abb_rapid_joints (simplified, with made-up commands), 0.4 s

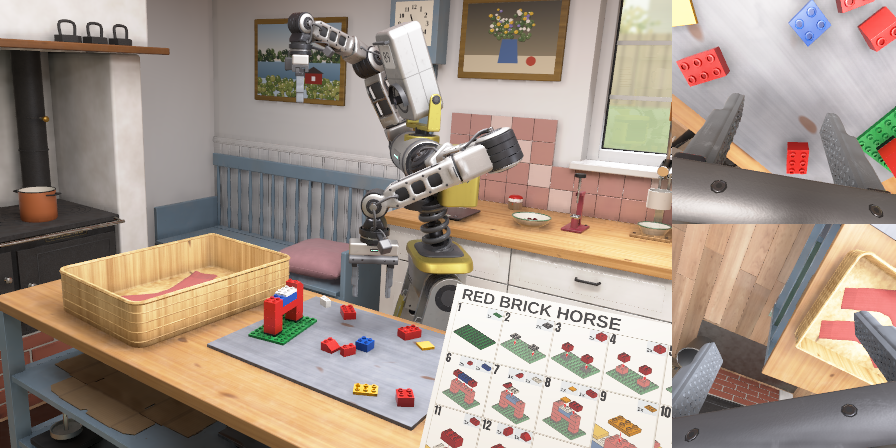R joints 156 4 -131 59 -21 106 -141, 398 -63 536, 0 0 -100, 0 100 0, 110. L joints 47 116 -71 128 92 -63 -79, 224 452 123, 0 0 -100, 100 -6 0, 64. Torso joints 465. Base. Camera 393 1793 618, -6 -97 -24, -100 5 3
T_ROB_R: MoveAbsJ [155.9,4.1,-131.3,58.8,-21.3,106.4,-140.9], v10, fine, tool0;
T_ROB_R: g_MoveTo 110.0;
T_ROB_L: MoveAbsJ [46.8,116.5,-71.1,128.2,91.7,-62.6,-79.2], v10, fine, tool0;
T_ROB_L: g_MoveTo 64.3;
Set_torso [465.1];
Set_base [0.0,0.0,0.0];

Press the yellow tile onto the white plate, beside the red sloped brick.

T_ROB_R: MoveAbsJ [156.0,4.2,-131.4,59.3,-21.3,106.0,-140.8], v10, fine, tool0;
T_ROB_L: MoveAbsJ [47.6,129.7,-88.9,128.3,92.0,-48.6,-82.6], v300, fine, tool0;
Set_torso [466.7];
Set_base [-0.2,-0.1,0.0];
